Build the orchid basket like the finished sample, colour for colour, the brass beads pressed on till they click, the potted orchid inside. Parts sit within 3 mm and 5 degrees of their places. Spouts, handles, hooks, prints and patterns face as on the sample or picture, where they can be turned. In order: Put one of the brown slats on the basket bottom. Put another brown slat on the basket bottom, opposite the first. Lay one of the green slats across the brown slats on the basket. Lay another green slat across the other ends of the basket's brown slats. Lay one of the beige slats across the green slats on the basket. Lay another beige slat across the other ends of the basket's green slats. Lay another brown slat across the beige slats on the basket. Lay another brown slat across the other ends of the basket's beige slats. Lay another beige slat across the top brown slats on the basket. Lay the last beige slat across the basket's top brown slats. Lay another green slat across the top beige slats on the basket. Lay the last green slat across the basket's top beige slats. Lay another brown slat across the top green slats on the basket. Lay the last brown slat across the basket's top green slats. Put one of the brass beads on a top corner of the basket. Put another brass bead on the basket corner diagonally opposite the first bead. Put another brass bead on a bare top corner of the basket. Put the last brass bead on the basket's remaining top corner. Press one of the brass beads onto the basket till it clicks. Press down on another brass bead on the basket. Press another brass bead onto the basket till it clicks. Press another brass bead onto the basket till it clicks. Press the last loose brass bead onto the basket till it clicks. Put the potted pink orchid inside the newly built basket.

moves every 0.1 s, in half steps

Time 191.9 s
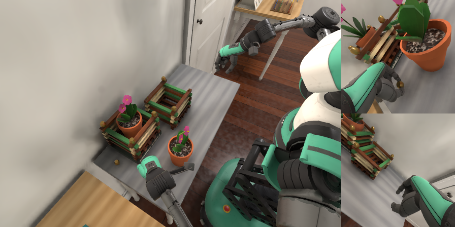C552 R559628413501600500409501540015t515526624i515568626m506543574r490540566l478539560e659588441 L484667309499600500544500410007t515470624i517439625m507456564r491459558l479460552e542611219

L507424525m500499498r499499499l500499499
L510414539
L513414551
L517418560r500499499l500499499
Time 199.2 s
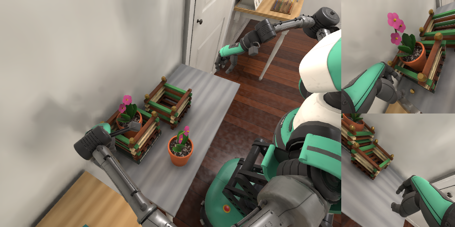C552 R559628413501600500409501540015t515526624i515568626m506543574r490540566l478539560e659588441 L446639323500600499544499410016t515475624i516432626m506457574r490460566l478461559e517596244

L466602493501500502500
L483602496
L495598498503500501500
L500580500
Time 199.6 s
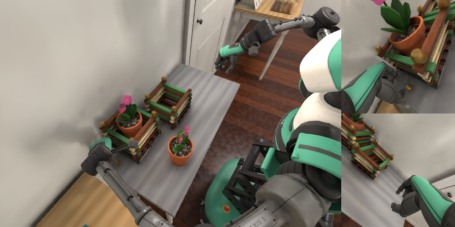C552 R559628413501600500409501540015t515526624i515568626m506543574r490540566l478539560e659588441 L442660322500600500544500410016t515475624i516432626m506457574r490460566l478461559e515600246

L500558500
L500532500
L500512500
hold
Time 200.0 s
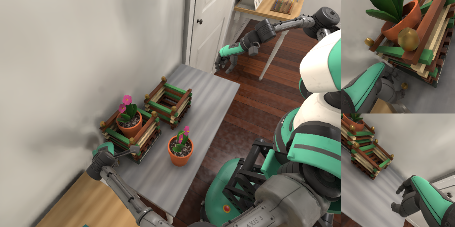C552 R559628413501600500409501540015t515526624i515568626m506543574r490540566l478539560e659588441 L442667322500600501544501410016t515475624i516432626m506457574r490460566l478461559e514602247

hold
L503514501
L503530501
L500534500
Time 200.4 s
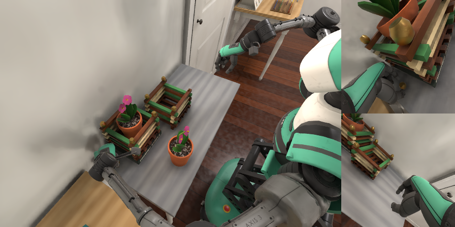C552 R559628413501600500409501540015t515526624i515568626m506543574r490540566l478539560e659588441 L443671322500600500544501410016t515475624i516432626m506457574r490460566l478461559e514603247

L500528500e495500509
L501516502
hold
hold
hold
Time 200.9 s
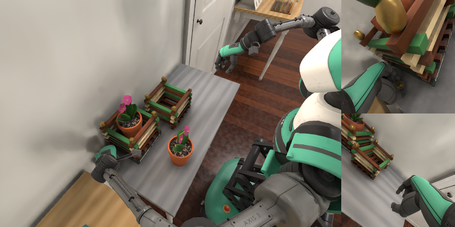C552 R559628413501600500409501540015t515526624i515568626m506543574r490540566l478539560e659588441 L442674322500600501544501410016t515475624i516432626m506457574r490460566l478461559e513603248

Lt500495500i500506500
hold
Lt500495500i500506500
Lt500495500i500506500
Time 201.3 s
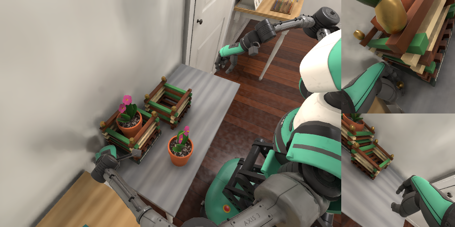C552 R559628413501600500409501540015t515526624i515568626m506543574r490540566l478539560e659588441 L442674322500600501544501410009t515471625i516437626m506457574r490460566l478461559e513603248

Lt500497499i500505499
Lt501491497i502511496m500500498r500500498l501500498
Lt502485495i503516494m500500497r500500497
Lt502482494i503516494m500500497l501500497
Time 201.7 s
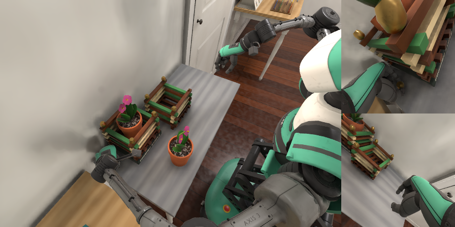C552 R559628413501600500409501540015t515526624i515568626m506543574r490540566l478539560e659588441 L442674322500600501544501410007t515471624i516440625m506456573r490460564l479461558e514603248

Lt502482494m500500497r500500497
Lm500500497r500500497l500500498
Lt502483495m500500497r500500497l500500498
Li501516494m500500497r500500497l500500498
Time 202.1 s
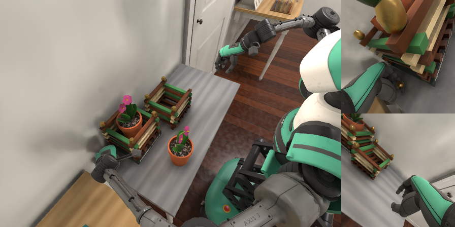C552 R559628413501600500409501540015t515526624i515568626m506543574r490540566l478539560e659588441 L442674322500600501544501410006t515470624i517440625m506456568r490460560l479461555e514603248

L500492500
L500482500m500500497r500499497l500499498
L500466500
L502450499m500500497l500499498
